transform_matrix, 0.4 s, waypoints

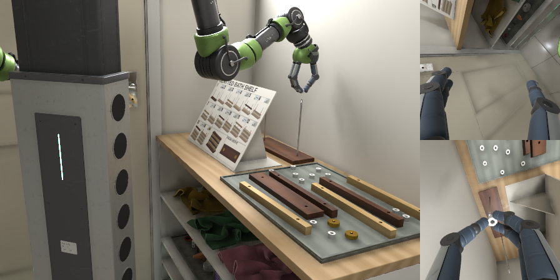R 492 -501 267, 0 0 -100, -50 86 0, 6, tips 0 -11 144, 12 13 146, -12 12 146. L 237 193 66, 75 -13 -64, -63 11 -77, 126, tips 0 75 145, 12 -74 147, -12 -74 147. Base. Camera -929 -583 475, 92 27 -28, 29 -96 2
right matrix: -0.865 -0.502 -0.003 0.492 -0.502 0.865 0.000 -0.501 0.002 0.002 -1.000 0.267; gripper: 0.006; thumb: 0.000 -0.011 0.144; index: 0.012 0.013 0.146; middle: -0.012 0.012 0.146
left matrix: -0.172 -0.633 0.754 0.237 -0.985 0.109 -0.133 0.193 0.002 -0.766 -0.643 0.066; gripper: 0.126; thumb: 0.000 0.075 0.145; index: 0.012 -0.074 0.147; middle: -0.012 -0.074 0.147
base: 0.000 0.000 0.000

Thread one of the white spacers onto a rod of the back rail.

right matrix: -0.857 -0.516 0.001 0.496 -0.516 0.857 0.004 -0.499 -0.003 0.002 -1.000 0.268; gripper: 0.000; thumb: 0.000 -0.004 0.141; index: 0.012 0.007 0.144; middle: -0.012 0.007 0.144
left matrix: -0.172 -0.633 0.755 0.237 -0.985 0.109 -0.133 0.193 0.002 -0.767 -0.642 0.066
base: 0.000 0.000 0.001
